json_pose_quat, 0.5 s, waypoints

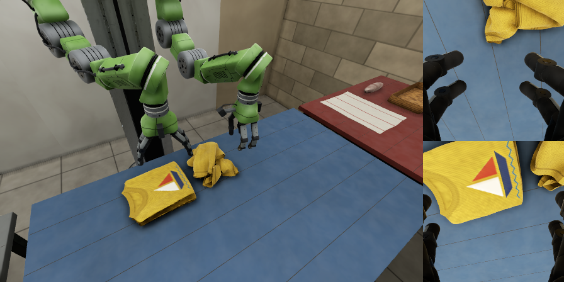R 511 90 194, 0 0 -100, 0 100 0, 126, tips 18 -74 147, 18 74 147, -18 74 147, -18 -74 147. L 501 345 185, 0 0 -100, -100 0 0, 64, tips 18 40 146, 18 -40 146, -18 -40 146, -18 40 147. Base. Camera 939 98 612, -71 23 -67, 29 96 2
{"right": {"position": [0.511, 0.090, 0.194], "rotation": [0.001, 0.000, -1.000, 0.000], "gripper": 0.126, "thumb": [0.018, -0.074, 0.147], "index": [0.018, 0.074, 0.147], "middle": [-0.018, 0.074, 0.147], "ring": [-0.018, -0.074, 0.147]}, "left": {"position": [0.501, 0.345, 0.185], "rotation": [0.000, 0.707, -0.707, 0.000], "gripper": 0.064, "thumb": [0.018, 0.040, 0.146], "index": [0.018, -0.040, 0.146], "middle": [-0.018, -0.040, 0.146], "ring": [-0.018, 0.040, 0.147]}, "base": [0.000, 0.000, 0.000]}

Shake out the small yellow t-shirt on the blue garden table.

{"right": {"rotation": [0.000, 0.000, -1.000, 0.000]}, "left": {"position": [0.511, 0.338, 0.138], "gripper": 0.059, "thumb": [0.018, 0.037, 0.146], "index": [0.018, -0.037, 0.146], "middle": [-0.018, -0.037, 0.146], "ring": [-0.018, 0.037, 0.147]}}
